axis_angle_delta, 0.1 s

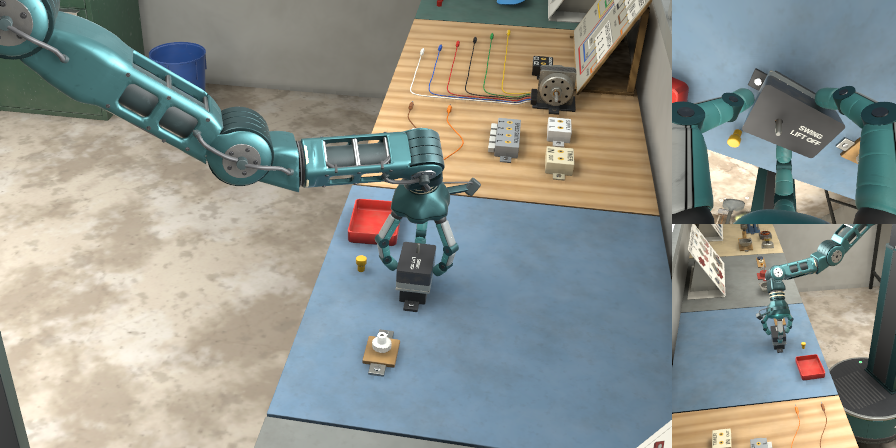R 629 88 62, 0 0 -100, -32 -95 0, 68, tips 0 -42 152, 37 21 152, -37 21 152. Camera 335 -1121 921, 11 83 -54, 99 -13 0

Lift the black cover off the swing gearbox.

position: 0.0 0.0 0.0; gripper: 4.7; thumb: 0.0 1.2 -0.3; index: -1.3 -0.8 -0.3; middle: 1.4 -0.8 -0.3
